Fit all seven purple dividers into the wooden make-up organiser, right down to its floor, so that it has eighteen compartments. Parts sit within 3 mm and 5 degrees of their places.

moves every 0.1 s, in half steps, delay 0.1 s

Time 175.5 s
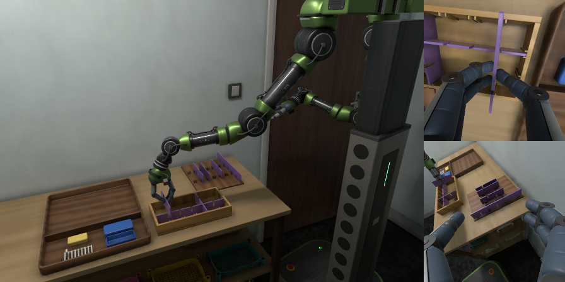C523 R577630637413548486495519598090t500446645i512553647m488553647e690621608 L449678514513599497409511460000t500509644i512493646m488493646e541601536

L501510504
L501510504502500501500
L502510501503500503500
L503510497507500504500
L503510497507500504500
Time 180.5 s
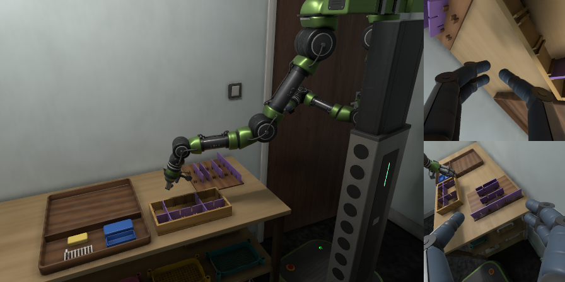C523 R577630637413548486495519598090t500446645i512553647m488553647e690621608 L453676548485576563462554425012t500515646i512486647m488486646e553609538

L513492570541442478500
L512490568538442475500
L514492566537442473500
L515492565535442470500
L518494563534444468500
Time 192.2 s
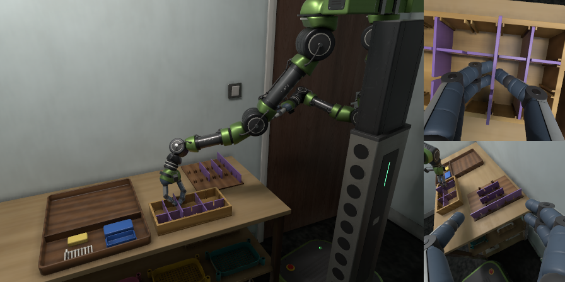C523 R577630637413548486495519598090t500446645i512553647m488553647e690621608 L460686520524592468409509459000t500507645i512492647m488492646e545604545

L502510499
L504510501
L502510501
L502512501
L502512499
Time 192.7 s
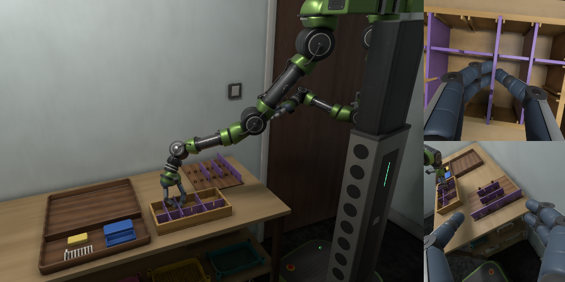C523 R577630637413548486495519598090t500446645i512553647m488553647e690621608 L460689520523592468409509459000t500507645i512492647m488492646e544603545

L504512499
L504508499
L504504501
L502500501t500484492i500516492m500515493
hold
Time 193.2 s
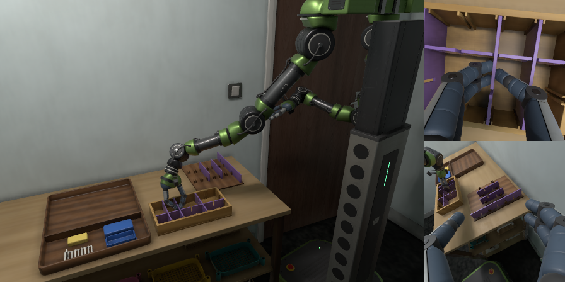C523 R577630637413548486495519598090t500446645i512553647m488553647e690621608 L461691520523592468409509459000t500507645i512492647m488492646e542602545

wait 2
Lt500491496i500509496m500508496
Lt500499500i500501500m500501500
Lt500501500i500499500m500499500
Lt500502500i500497500m500497500
Lt500503500i500496500m500496500
L502498499t500506500i500495500m500495500
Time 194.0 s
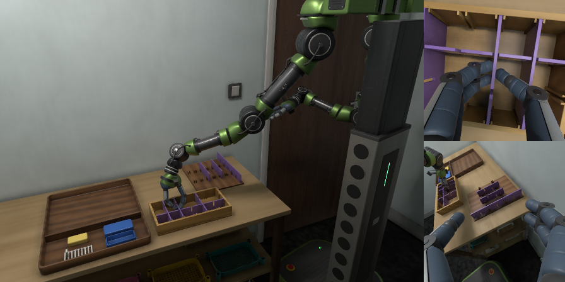C523 R577630637413548486495519598090t500446645i512553647m488553647e690621608 L460691520523592468409509459003t500510646i512489647m488489646e542602545

Li500497500
Lm500499500
hold
hold
L502490501
L502474501
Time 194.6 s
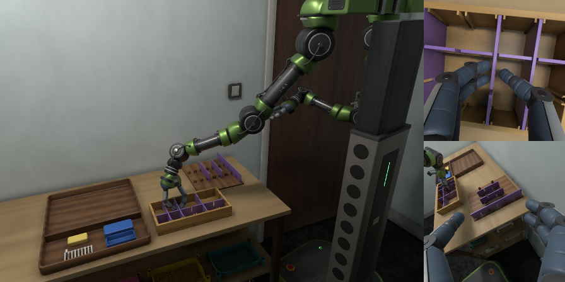C523 R577630637413548486495519598090t500446645i512553647m488553647e690621608 L460691520523592468409509459012t500515646i512486647m488486646e542602545

L503454503503496503500
L507432510511486512500
L514430523522472519500
L516444538532460526500
L519464551538452527500
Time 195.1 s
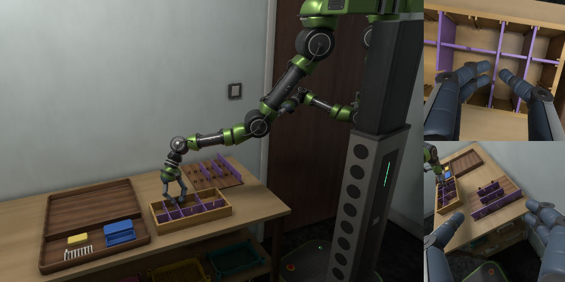C523 R577630637413548486495519598090t500446645i512553647m488553647e690621608 L461682522520595475412506452012t500515646i512486647m488486646e549607545

L516482561542448527500
L516492567545446525500
L514496575548444522500
L512498582549444518500
L510498590551444512500
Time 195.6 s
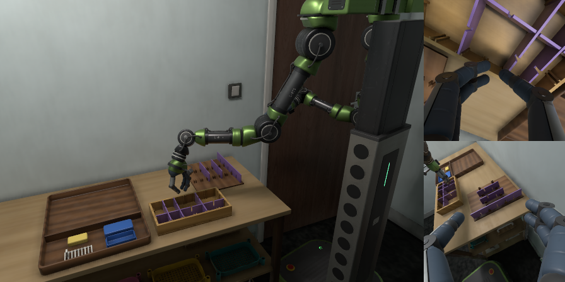C523 R577630637413548486495519598090t500446645i512553647m488553647e690621608 L464678538502599515438512423012t500515646i512486647m488486646e561613545

L507500591550444508500
L509500586549442503500
L509500577548440501500
L511500572547440497500
L510498569545440494500
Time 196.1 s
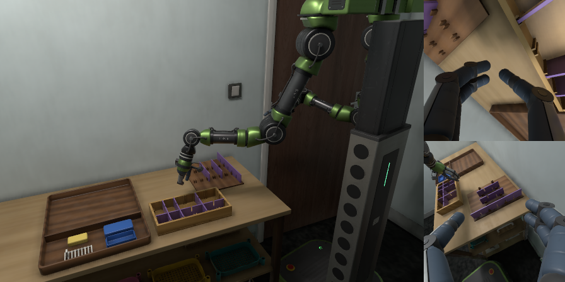C523 R577630637413548486495519598090t500446645i512553647m488553647e690621608 L465678556485589543470538412012t500515646i512486647m488486646e565615546

L510498567544438490500
L511500565541438487500
L511500563540438482500
L514498562539438480500
L516498561538436477500
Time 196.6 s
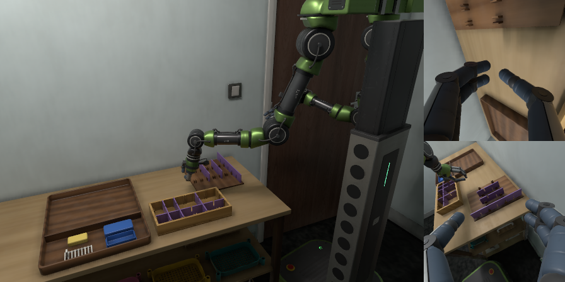C523 R577630637413548486495519598090t500446645i512553647m488553647e690621608 L466678572465573559517567428012t500515646i512486647m488486646e569616547

L517496557534436474500
L520496555533438472500
L520494555530440469500
L524496555527440464500
L528496554525440461500
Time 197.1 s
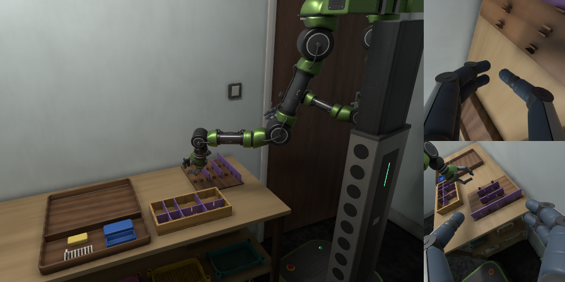C523 R577630637413548486495519598090t500446645i512553647m488553647e690621608 L469677584452567557555573460012t500515646i512486647m488486646e571617548

L534498549522440458500
L541498545519442455500
L549500541516444451500
L553500540515446448500
L553500542509450444500
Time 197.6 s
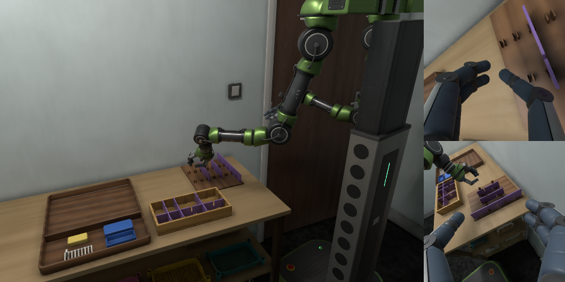C523 R577630637413548486495519598090t500446645i512553647m488553647e690621608 L477678595453576545586550506012t500516646i512486647m488486646e573617551

L549502547506454443500
L540508551500460442500
L530516548498466448500
L519524536497478460500
L511526522497486474500
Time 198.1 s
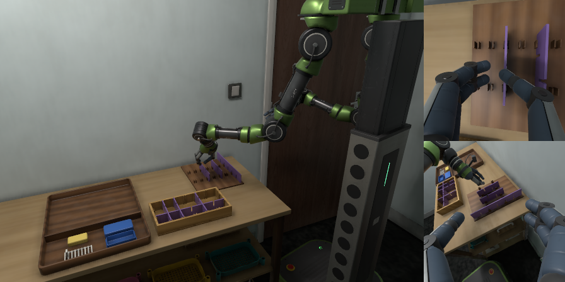C523 R577630637413548486495519598090t500446645i512553647m488553647e690621608 L486680605474590534592513536012t500516646i512486647m488486646e566614555

L506516510499494487500
hold
hold
L502498499
hold
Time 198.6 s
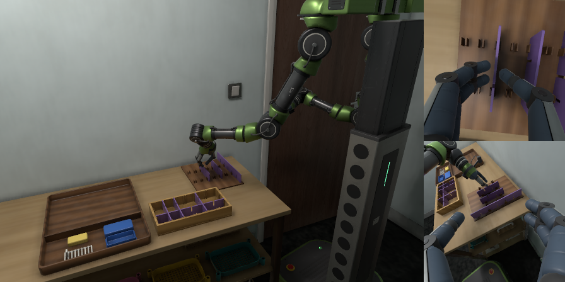C523 R577630637413548486495519598090t500446645i512553647m488553647e690621608 L487683607481592533592505540012t500516646i512486647m488486646e563613556

hold
L502508501
L504516501
L504526501
L502532499
L502530499
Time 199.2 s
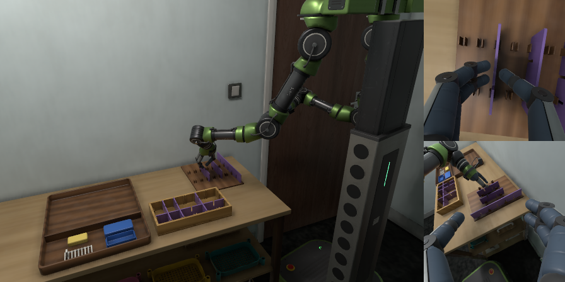C523 R577630637413548486495519598090t500446645i512553647m488553647e690621608 L487686607481592533592505540012t500516646i512486647m488486646e562613557

L502526499
hold
L502506501
hold
hold
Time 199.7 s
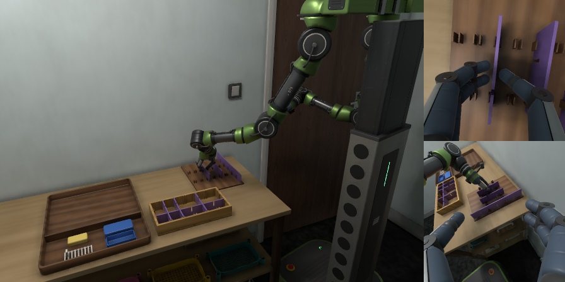C523 R577630637413548486495519598090t500446645i512553647m488553647e690621608 L487691607480592533592505540012t500516646i512486647m488486646e561612557

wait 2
Lt500496500i500504500m500503500
Lt500494500i500505500m500504500
Li500505500m500504500
Lt500494500i500506500m500504500
L502498499t500494500i500506500m500504500
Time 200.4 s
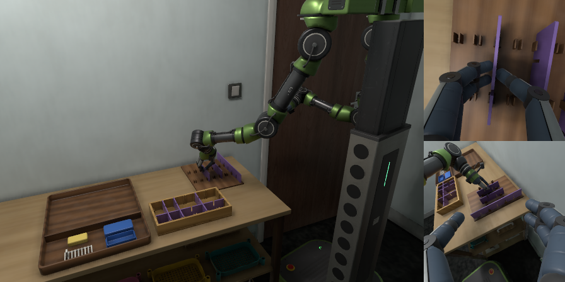C523 R577630637413548486495519598090t500446645i512553647m488553647e690621608 L487691607480592533592505540004t500510646i512490647m488490646e561612557

Lt500499499i500501499m500505500
Lt500495498i500504498m500502499
Lt500488493i500510495m500507496
Lt500481490i500514493m500512494
Lt500481489i500516492m500514493
L502496499t500482491
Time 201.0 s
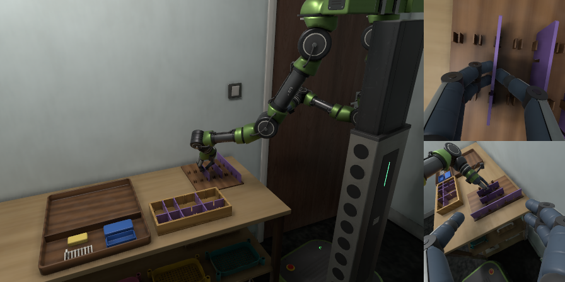C523 R577630637413548486495519598090t500446645i512553647m488553647e690621608 L487691607480592533592505540000t500508645i512492647m488491646e561612557

L502482499
L502464499
L502432501
L502404499499502502500
L501390488501508513500
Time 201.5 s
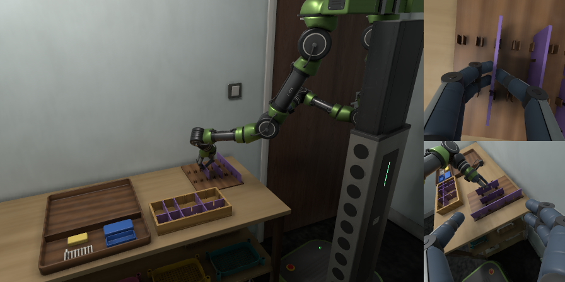C523 R577630637413548486495519598090t500446645i512553647m488553647e690621608 L487686607480592533592505540000t500508645i512492646m488492646e562613557

L499394475503516528500
L490422462505526543500
L484450454504534551500
L474476453501540554500
L468490458497546555500
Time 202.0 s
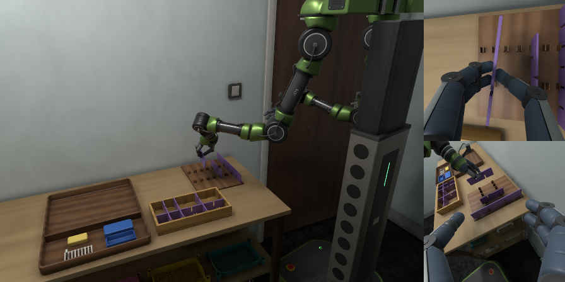C523 R578630637413548486495519598090t500446645i512553647m488553647e690621608 L485667602466586538593525528000t500508645i512492646m488492646e571617553

L462496464492550552500
L463496469488552551500
L468494466486554548500
L475496462483556545500
L483498458480556542500
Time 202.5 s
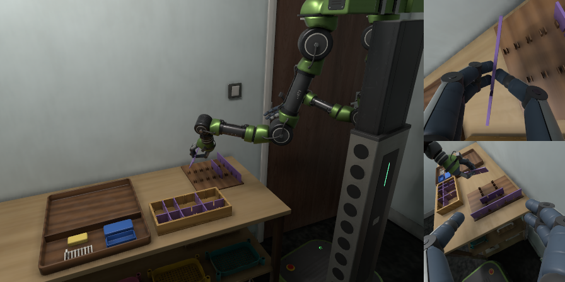C523 R577630637413548486495519598090t500446645i512553647m488553647e690621608 L476665593451570552578562488000t500508645i512492646m488492646e575618550

L488500453478556540500
L493500452476558535500
L493502450472560532500
L496502449469560529500
L498502448468560526500
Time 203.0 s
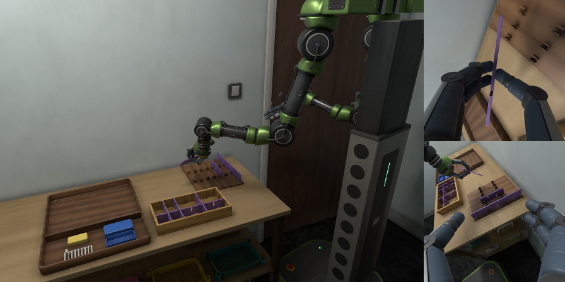C523 R577630637413548486495519598090t500446645i512553647m488553647e690621608 L473665583457567560544574449000t500508645i512492646m488492646e575618548

L499498446466560524500
L501496444465560521500
L502496442464560519500
L502496440460560516500
L500496440459560511500
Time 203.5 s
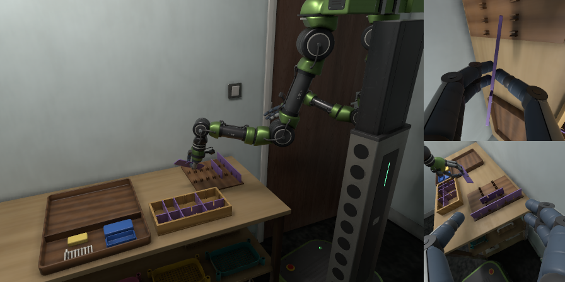C523 R577630637413548486495519598090t500446645i512553647m488553647e690621608 L473666573471576559507563423000t500508645i512492646m488492646e574618547

L501494438458558509500
L501496436457558505500
L503496432456558502500
L505496424455556498500
L505496416454554495500
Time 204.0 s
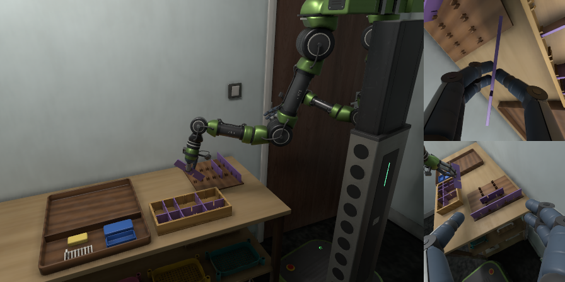C523 R577630637413548486495519598090t500446645i512553647m488553647e690621608 L473666559489590542466536413000t500508645i512492646m488492646e571617546

L506496414453554491500
L503496416452552486500
L501498423451552482500
L497498429452552478500
L495502436455552475500
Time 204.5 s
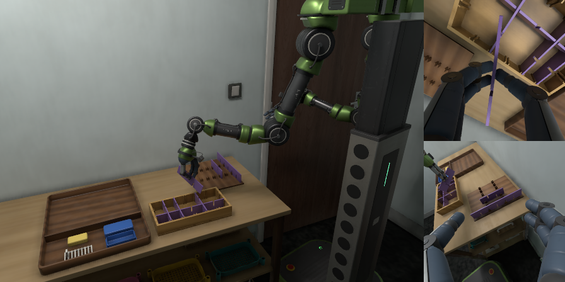C523 R577630637413548486495519598090t500446645i512553647m488553647e690621608 L474666540507599509434511425000t500508645i512492646m488492646e568616546

L495508443456550473500
L495522451458548472500
L497536460463544471500
L497546472475530478500
L500546485487516488500
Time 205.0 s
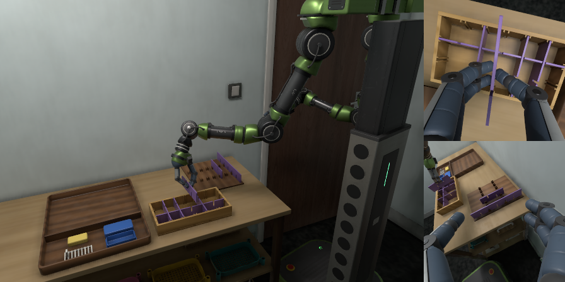C523 R577630637413548486495519598090t500446645i512553647m488553647e690621608 L473670526525591468412508454000t500508645i512492646m488492646e560613547

L502532494495506496500
hold
hold
hold
hold
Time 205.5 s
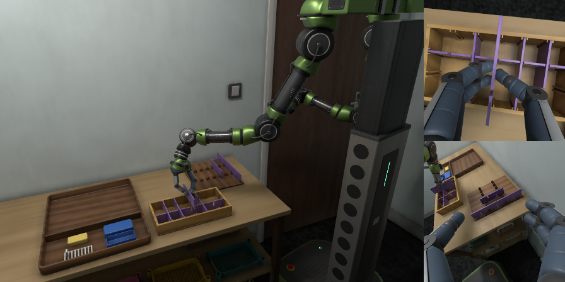C523 R577630637413548486495519598090t500446645i512553647m488553647e690621608 L472676525527589464410510458000t500508645i512492646m488492646e559612547

hold
L502500501499500502500
L502504499499500504500t500483492m500515493
L504508499
L504510499
L502512501
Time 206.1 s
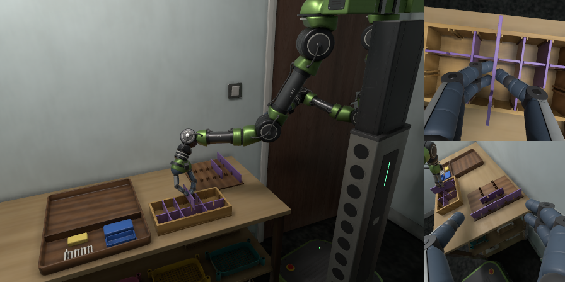C523 R577630637413548486495519598090t500446645i512553647m488553647e690621608 L472677525525589463410508458000t500508645i512492646m488492646e560613547

L502512501
L502512501
L501510502
L501510504501498502500
L501510502503498503500
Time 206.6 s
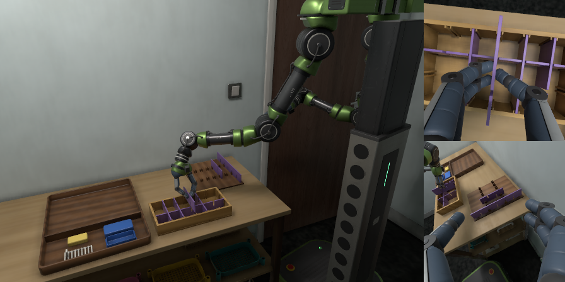C523 R577630637413548486495519598090t500446645i512553647m488553647e690621608 L472680525525589463410508458000t500508645i512492646m488492646e559612548

L502510499505500504500
L503510497508500502500
L503510497508500502500
L503512497507500504500
L505512497507500504500
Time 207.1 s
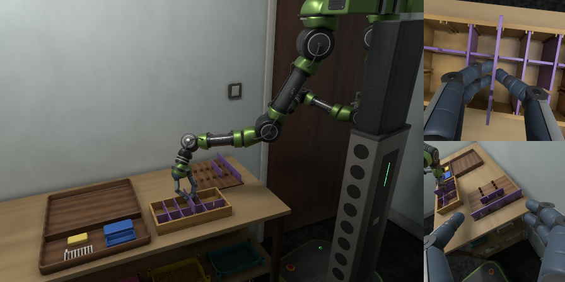C523 R577630637413548486495519598090t500446645i512553647m488553647e690621608 L472682525524591467410508457000t500508645i512492646m488492646e560612547

L505512497
L503510497
L504512499
L502512499
L502512499
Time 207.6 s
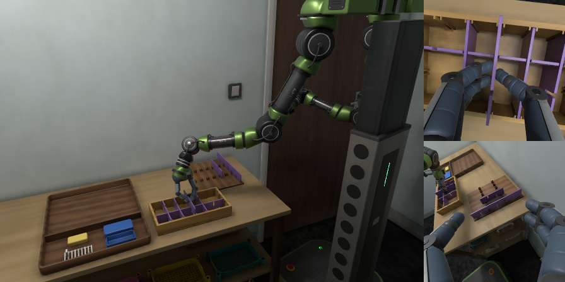C523 R577630637413548486495519598090t500446645i512553647m488553647e690621608 L473686525522593470410508458000t500508645i512492646m488492646e560613546

L502512499
L502512499
L502512501
L502512501
L502510501
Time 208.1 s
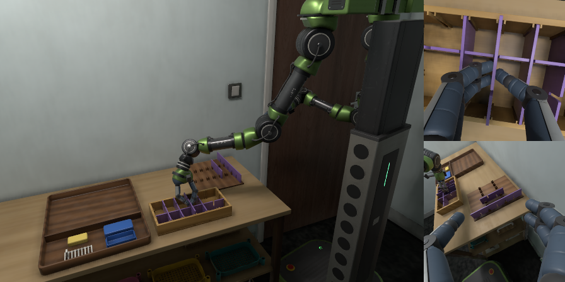C523 R577630637413548486495519598090t500446645i512553647m488553647e690621608 L473689525522593470410508458000t500508645i512492646m488492646e559612546

L502512499
L502510499
L502506499
hold
L504500501
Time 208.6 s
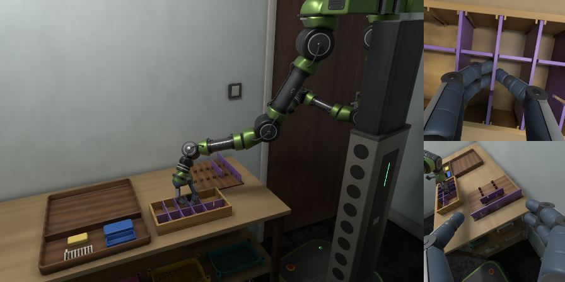C523 R577630637413548486495519598090t500446645i512553647m488553647e690621608 L473692525522593470410508458000t500508645i512492646m488492646e558612546

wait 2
Lt500492497i500508497m500508497
Lt500499500i500501500m500501500
Lt500501500i500499500m500498500
L502500499t500503500i500497500m500497500
Lt500504499i500496499m500496499
Lt500505500i500496500m500496500
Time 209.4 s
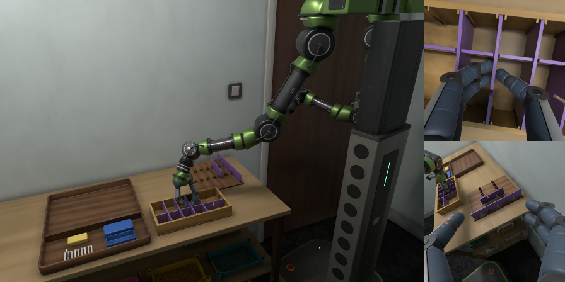C523 R577630637413548486495519598090t500446645i512553647m488553647e690621608 L473692525522593470410508458004t500510646i512490647m488489646e558612546

hold
Lt500503500
L502488499
L502470501t500501500
L505448505505494504500
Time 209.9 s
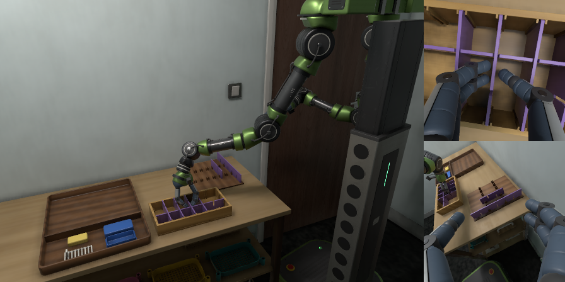C523 R577630637413548486495519598090t500446645i512553647m488553647e690621608 L473691525522593470410508458012t500515645i512486647m488486646e559612546

L508428515514484510500
L513428527524470519500
L518446540535458524500
L520468555542452527500
L517484565547448526500
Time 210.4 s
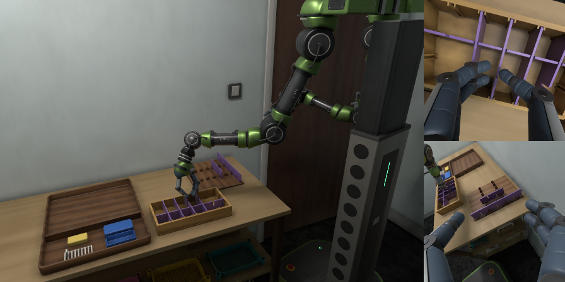C523 R577630637413548486495519598090t500446645i512553647m488553647e690621608 L474679529517597484416505445012t500515645i512486647m488486646e566615546

L517494573548446522500
L515498579549446518500
L512498589550446514500
L510498596551444510500
L508498596550444506500
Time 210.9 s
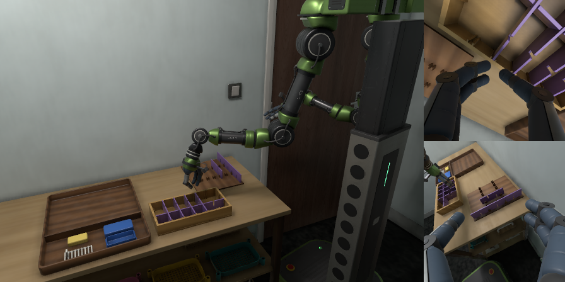C523 R577630637413548486495519598090t500446645i512553647m488553647e690621608 L477678546499597523442518420012t500515645i512486647m488486646e574618546

L510500588549442501500
L511500578547440497500
L513500572545440494500
L513500570544440490500
L514500568543440487500
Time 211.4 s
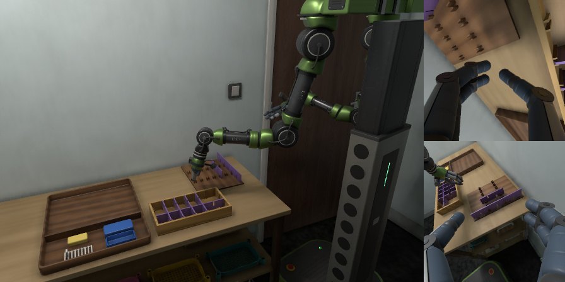C523 R577630637413548486495519598090t500446645i512553647m488553647e690621608 L478678566481584551479548415012t500515645i512486647m488486646e579619546

L514498566542438485500
L517496565541438480500
L518494563538438477500
L518494561536438475500
L521494560533438472500
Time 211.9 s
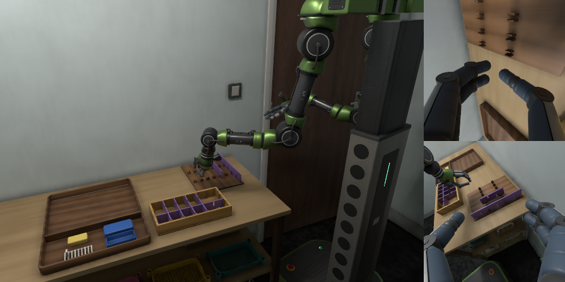C523 R577630637413548486495519598090t500446645i512553647m488553647e690621608 L481677582462568562527573437012t500515645i512486647m488486646e583620547

L524494557531438469500
L526494555528440466500
L528496554527442462500
L533498553524442459500
L538500548521442456500
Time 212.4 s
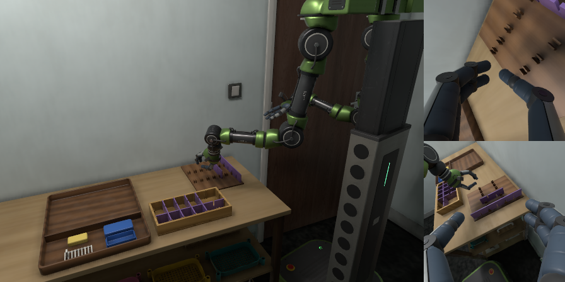C523 R577630637413548486495519598090t500446645i512553647m488553647e690621608 L485676595451566556566571475012t500515645i512486647m488486646e585620548

L548502543516444452500
L554502536512446449500
L558502537511448447500
L557502541508450444500
L553504548502454440500
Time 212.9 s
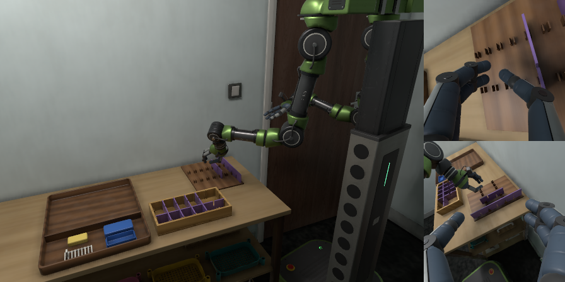C523 R578630637413548486495519598090t500446645i512553647m488553647e690621608 L496677604456579543590542515012t500515645i512486647m488486646e586620550

L544510552498460441500
L533518547496468449500
L521528535496478462500
L513526520496488476500
L506516508
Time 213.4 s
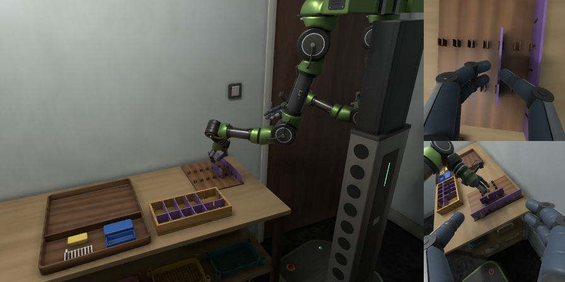C523 R577630637413548486495519598090t500446645i512553647m488553647e690621608 L504681613477591534592509537012t500515645i512486647m488486646e579619554

hold
hold
hold
hold
L502508501502500501500
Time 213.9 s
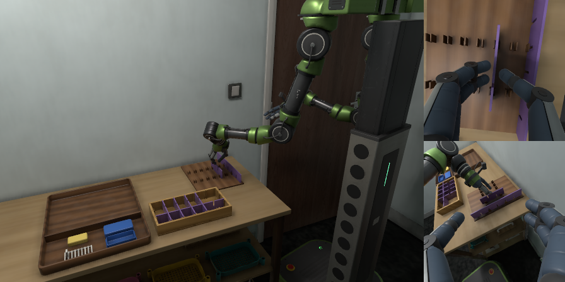C523 R578630637413548486495519598090t500446645i512553647m488553647e690621608 L504683614481593532592505539012t500515645i512486647m488486646e577618555

L502518501
L502528501
L501532498
L501530498
L502524499
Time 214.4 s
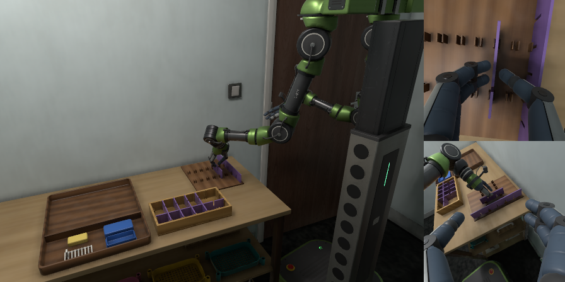C523 R577630637413548486495519598090t500446645i512553647m488553647e690621608 L504689614481592533592505539012t500515645i512486647m488486646e576618555

L502514501
hold
hold
hold
Lt500496500i500505500m500503500
Lt500495500m500504500
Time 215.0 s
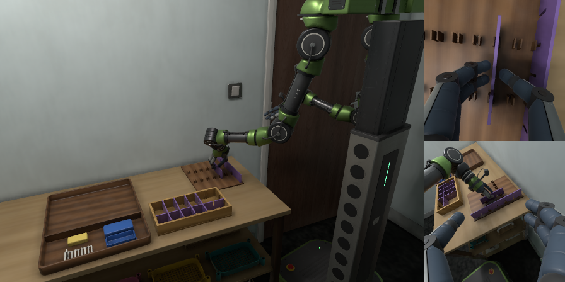C523 R578630637413548486495519598090t500446645i512553647m488553647e690621608 L504691614481592533592505539011t500515645i512487647m488486646e576618555

Lt500495500i500506500
Lt500495500i500506500m500504500
Lt500495500i500505500m500504500
Lt500500499i500501499m500504500
Lt500501499m500502500
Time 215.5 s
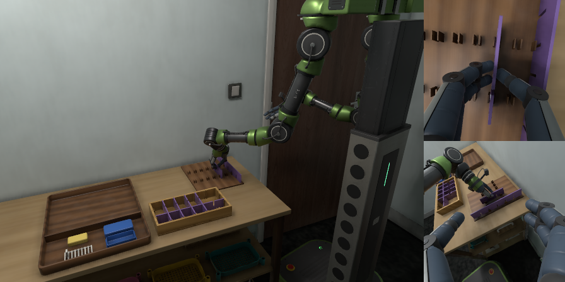C523 R578630637413548486495519598090t500446645i512553647m488553647e690621608 L504691614481592533592505539002t500510646i512492648m488491647e576618555

Lt500492496i500508496m500504498
Lt500484493i500513495m500509496
Lt500479490i500517493m500513494
L502494499m500513494
L502480499
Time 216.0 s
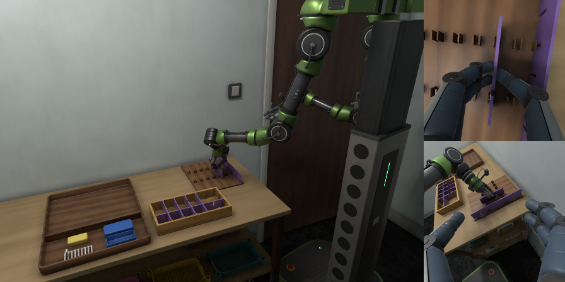C523 R577630637413548486495519598090t500446645i512553647m488553647e690621608 L504691614481592533592505539000t500508645i512493647m488492646e576618555

L502460499t500482491
L502426499i500517492
L501398496501502502500
L500390484503510518500
L497402468505520535500
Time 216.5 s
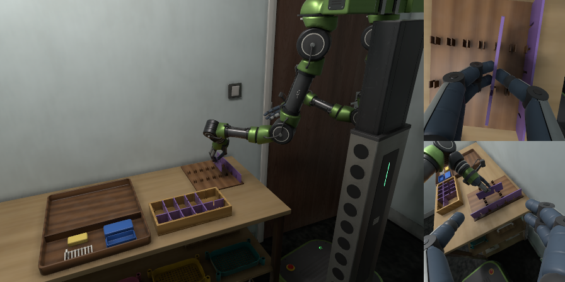C523 R577630637413548486495519598090t500446645i512553647m488553647e690621608 L504675613479592534592507538000t500508645i512493647m488492646e579619554

L492432456505532549500
L484458454503542555500
L475480457501548556500
L469492462497552555500
L467496468494554552500m500514493
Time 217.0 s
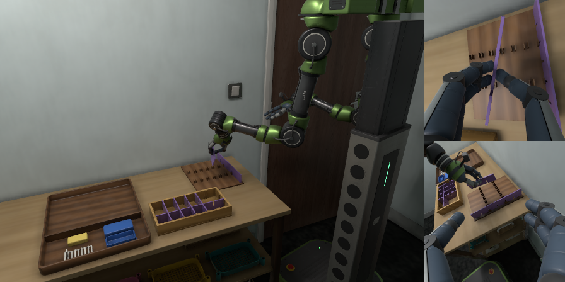C523 R578630637413548486495519598090t500446645i512553647m488553647e690621608 L500666606459579545591539514000t500508645i512493647m488492646e587620549

L471496471490556551500
L476496466486558548500
L484498460483558545500
L492498456480560542500
L497500453476560539500
